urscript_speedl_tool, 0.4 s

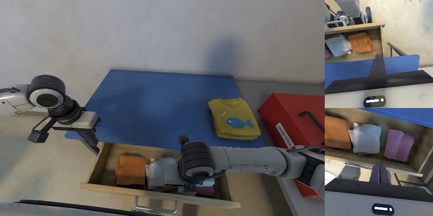R 71 532 79, -1 100 -6, 100 0 -4, 4. L -266 450 219, 0 100 0, -100 0 7, 0. Base. Head 6 49. Camera 1318, 0 75 66, 100 0 0

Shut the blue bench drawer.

speedl(in_tool([-0.107, 0.059, 0.029, 0.01, -0.01, 0.14]), a=5) # right
rq_move(255) # right
speedl(in_tool([0.000, 0.000, 0.000, 0.00, 0.00, 0.00]), a=5) # left
rq_move(255) # left
set_base([0.000, 0.000, 0.000])
set_head([0.00, 0.00])
